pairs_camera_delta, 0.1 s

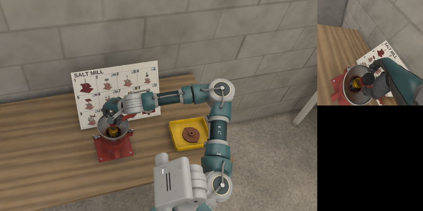R -196 57 1364, -10 59 80, -74 -58 35, 47, tips 15 16 124, 24 78 125, 6 78 125, -10 40 62, -21 39 58. Base. Camera 2153, 10 -59 -80

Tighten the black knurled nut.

position x=+0 y=-2 z=+0 rotation rx=+2.2 ry=-13.1 rz=-16.9 thumb thumb_x=+0 thumb_y=+0 thumb_z=+0 index index_x=+0 index_y=+0 index_z=+0 middle middle_x=+0 middle_y=+1 middle_z=+0 ring ring_x=+0 ring_y=+0 ring_z=+2 little little_x=+0 little_y=+0 little_z=+1 | base forward=+0 left=+0 turn_left=+0.0
